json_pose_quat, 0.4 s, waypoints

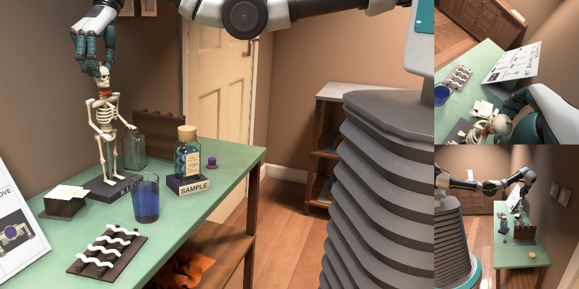R 655 -255 295, -1 1 -100, 44 90 1, 28, tips 15 24 124, 24 67 126, 6 67 125, -10 43 56, -22 42 51. Base. Camera 437 584 427, -5 -94 -34, -100 5 2
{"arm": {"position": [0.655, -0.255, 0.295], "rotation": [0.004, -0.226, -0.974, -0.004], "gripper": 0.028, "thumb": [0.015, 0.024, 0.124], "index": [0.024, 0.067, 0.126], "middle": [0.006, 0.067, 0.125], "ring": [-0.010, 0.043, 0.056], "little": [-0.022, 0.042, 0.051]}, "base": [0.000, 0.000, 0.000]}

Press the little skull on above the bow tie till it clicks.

{"arm": {"position": [0.654, -0.255, 0.283], "rotation": [0.000, -0.224, -0.975, -0.005], "gripper": 0.013, "thumb": [0.017, 0.051, 0.116], "index": [0.022, 0.053, 0.121], "middle": [0.006, 0.054, 0.120], "little": [-0.021, 0.042, 0.051]}}
